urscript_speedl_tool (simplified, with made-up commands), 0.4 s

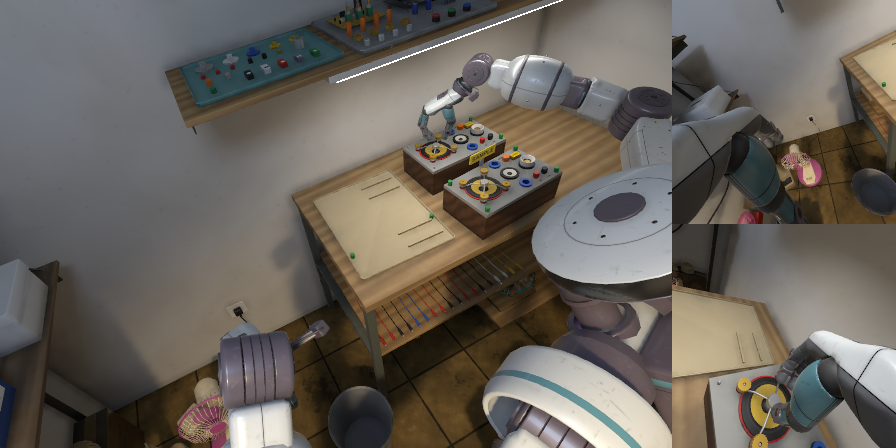R 241 761 1185, 0 100 0, -94 0 33, 32, tips 21 32 153, 34 84 154, 9 84 154. L -232 652 308, 0 100 0, 69 0 -72, 119, tips 21 14 152, 30 -130 154, 6 -130 154. Base. Camera 944, -11 69 72, 99 16 0

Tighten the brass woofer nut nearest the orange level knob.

right: speedl(in_tool([-0.140, -0.003, 0.039, 0.00, 0.02, -0.34]), a=5)
right: rq_move(188)
right: set_thumb([0.000, 0.000, 0.000])
right: set_index([0.000, 0.000, 0.000])
right: set_middle([0.000, 0.000, 0.000])
left: speedl(in_tool([0.000, 0.000, 0.000, 0.00, 0.00, 0.00]), a=5)
left: rq_move(0)
left: set_thumb([0.000, 0.000, 0.000])
left: set_index([0.000, 0.000, 0.000])
left: set_middle([0.000, 0.000, 0.000])
set_base([0.000, 0.000, 0.000])
